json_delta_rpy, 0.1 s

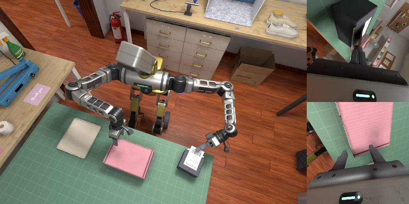R 456 -54 966, 29 -1 -96, 95 -11 29, 65. L 413 396 944, 58 -71 -40, 45 -13 88, 0. Base. Camera 684 198 1917, -46 -10 -88, -22 98 0

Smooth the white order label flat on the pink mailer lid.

{"right": {"position": {"x": 8.1, "y": -0.3, "z": 1.2}, "rotation": {"roll": 3.4, "pitch": 0.3, "yaw": -0.4}, "grip": 0.23}, "left": {"position": {"x": 2.6, "y": 0.0, "z": 16.9}, "grip": 0.01}}
